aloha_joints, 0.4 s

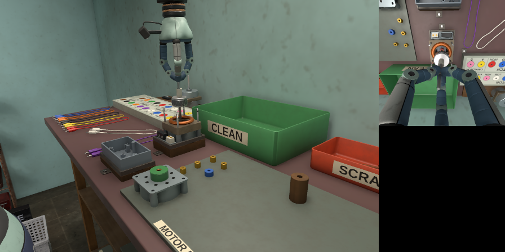R joints -20 25 88 -4 61 -37, 494 179 204, -1 -2 -100, 51 86 -2, 1, tips 0 -11 145, 5 3 143, -8 3 144. Torso joints 288. Base. Camera 93 -427 300, 55 77 -31, 80 -59 -5
[-0.354, 0.441, 1.530, -0.061, 1.071, -0.650, 0.01, 0.000, -0.011, 0.145, 0.005, 0.003, 0.143, -0.008, 0.003, 0.144, 0.288, 0.000, 0.000, 0.000]

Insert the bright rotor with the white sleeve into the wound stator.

[-0.359, 0.451, 1.529, -0.070, 1.066, -0.641, 0.11, -0.001, 0.013, 0.130, -0.010, -0.010, 0.130, 0.015, -0.015, 0.123, 0.288, 0.000, 0.000, 0.000]
